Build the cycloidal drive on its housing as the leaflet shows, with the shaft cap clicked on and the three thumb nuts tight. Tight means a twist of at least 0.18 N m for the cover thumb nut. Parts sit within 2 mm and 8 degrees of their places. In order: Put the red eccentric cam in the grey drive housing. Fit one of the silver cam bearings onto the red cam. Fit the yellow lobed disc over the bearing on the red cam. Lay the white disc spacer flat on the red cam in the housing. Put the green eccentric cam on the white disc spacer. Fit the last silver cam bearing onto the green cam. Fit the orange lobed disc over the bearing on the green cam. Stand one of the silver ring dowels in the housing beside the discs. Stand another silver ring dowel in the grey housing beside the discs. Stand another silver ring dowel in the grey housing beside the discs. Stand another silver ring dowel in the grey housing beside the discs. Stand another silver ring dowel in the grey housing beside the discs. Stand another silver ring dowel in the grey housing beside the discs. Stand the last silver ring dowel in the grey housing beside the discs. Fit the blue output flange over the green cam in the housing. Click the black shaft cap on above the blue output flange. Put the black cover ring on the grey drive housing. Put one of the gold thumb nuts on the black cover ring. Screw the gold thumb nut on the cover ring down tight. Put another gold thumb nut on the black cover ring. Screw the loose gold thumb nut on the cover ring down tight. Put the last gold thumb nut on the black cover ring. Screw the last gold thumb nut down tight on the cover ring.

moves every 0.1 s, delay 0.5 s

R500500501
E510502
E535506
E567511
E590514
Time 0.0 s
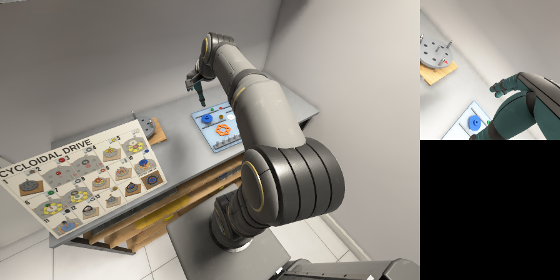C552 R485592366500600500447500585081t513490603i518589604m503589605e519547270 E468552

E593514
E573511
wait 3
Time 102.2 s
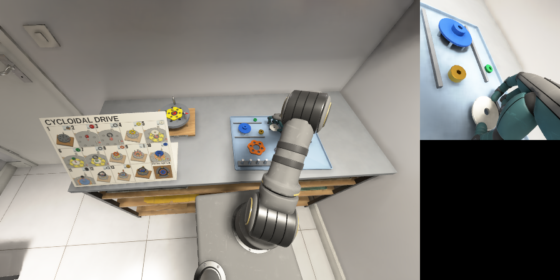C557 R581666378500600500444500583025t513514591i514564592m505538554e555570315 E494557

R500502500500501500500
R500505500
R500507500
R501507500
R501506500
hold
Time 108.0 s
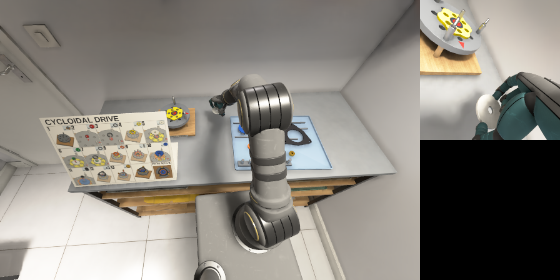C557 R506646388499600500437500578025t513514591i513565591m505538553e525557304 E494557

R435492498
R443497496501499501500
R454502495
R468506496
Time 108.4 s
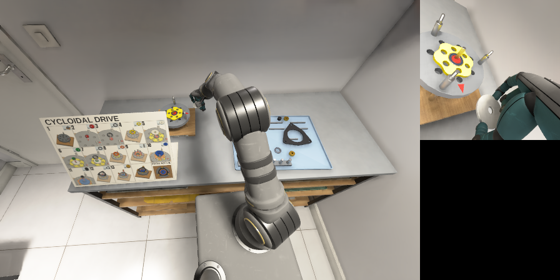C557 R483641390500600499436500577025t513514591i513565591m505538553e516559303 E494557

R482510497
R493510499
hold
R501503501500500500500
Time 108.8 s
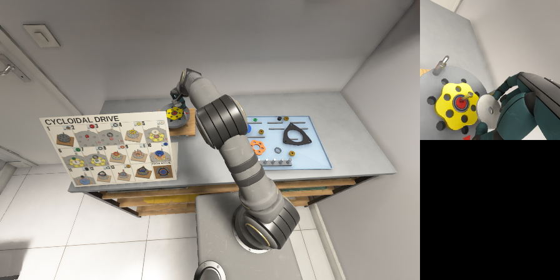C557 R463638390500600499435500576025t513514591i513565591m505538553e506564302 E494557

hold
hold
hold
hold
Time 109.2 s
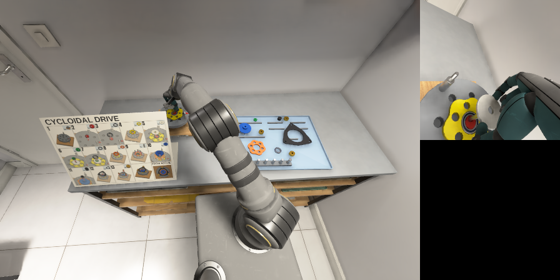C557 R456641389499600500435500576025t513514591i513565591m505538553e502567303 E494557

hold
hold
R502499500
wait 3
R501500500
R501502500501500500500
R501504500502501500500
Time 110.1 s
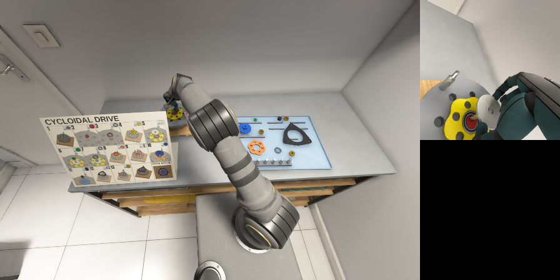C557 R456642389500600500435500576025t513514591i513565591m505538553e502567303 E494557

R501505500503501501500
R500505499
R500504500502500501500
R501503500
R501503500
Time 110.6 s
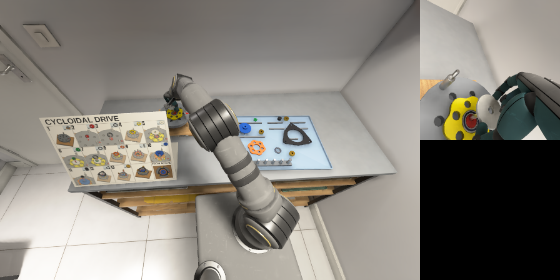C557 R456642389500600500435499576025t513514591i513565591m505538553e502567303 E494557

hold
R501502500
hold
R501502500
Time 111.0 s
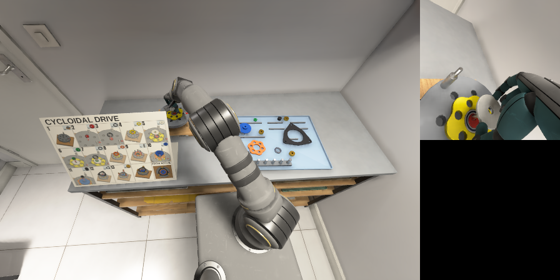C557 R456644389499600503435497576025t513514591i513565591m505538553e503567303 E494557

R501502500
R501502500
hold
hold
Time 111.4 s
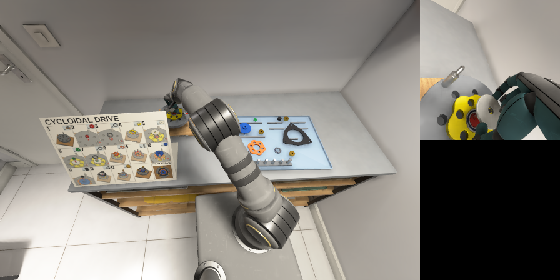C557 R456645389499600503435497576025t513514591i513565591m505538553e503567303 E494557

hold
R501502500497500503500
R502503501493500507500
R502505501489500510500e509507514
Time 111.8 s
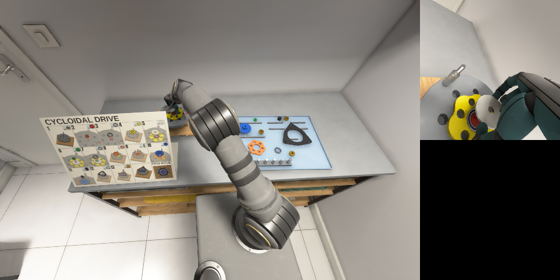C557 R456645389499600503435497576025t513514590i513565591m505538553e503567303 E494557

R502505502488499512500t500504499i500495499e510508516
R502507501489499512500t500503499
R501507501491499510500t501504499i501496499
R501508500493500508500t501504500i501496500
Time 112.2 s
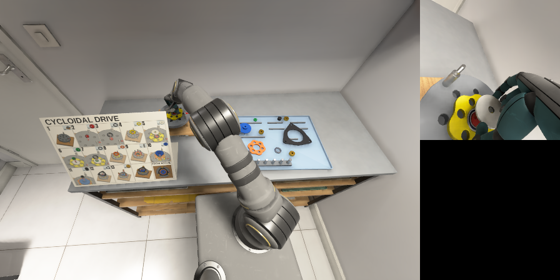C557 R456649388498600502435497576022t513516590i514563591m505538553e502570303 E494557

R500507500495500506500t501504500i501496500
R501498500502500498500t500504500i500496500
Rt500504499i500496499
Rt500504499
